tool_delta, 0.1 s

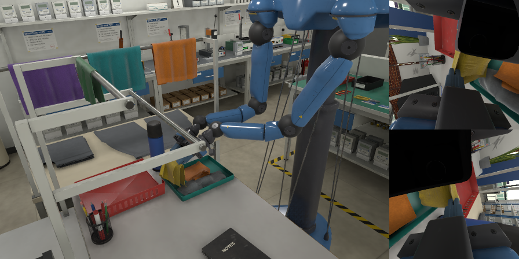R -152 711 1158, -67 49 -56, -49 -85 -16, 2. L -101 694 1069, -77 51 -38, 50 85 15, 3. Base. Camera 834, -2 45 89, 100 5 0

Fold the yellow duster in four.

R500492494500500500498 L501508495500500500498 B500500500
